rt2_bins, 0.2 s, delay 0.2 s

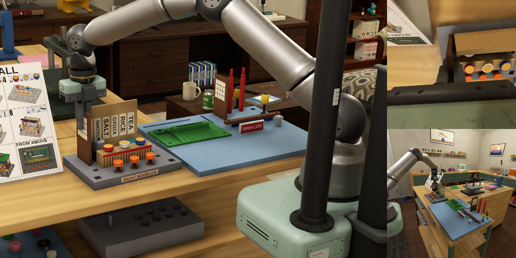R 556 390 129, 1 0 -100, 6 -100 0, 7. Base. Camera -898 950 701, 80 -49 -35, -51 -86 4

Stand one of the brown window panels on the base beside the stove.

0 128 128 127 128 128 128 255 128 128 128
